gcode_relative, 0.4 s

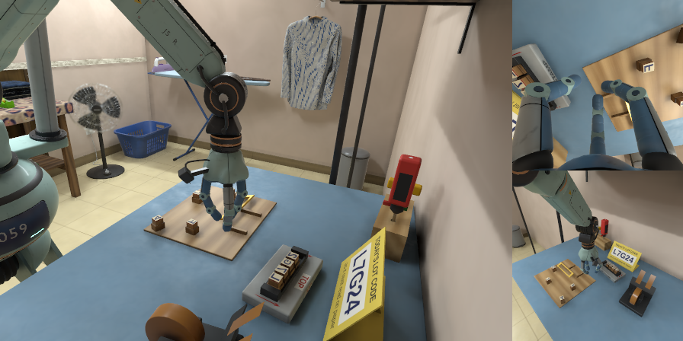R 500 163 94, 1 -2 -100, -60 80 -2, 28, tips 0 -36 146, 13 7 147, -13 8 147. Base. Camera 769 -322 442, -35 85 -40, 91 41 5

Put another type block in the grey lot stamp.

G91 G1 X-104.0 Y2.4 Z-0.1 A0.8 B0.8 C-33.2 S27.9
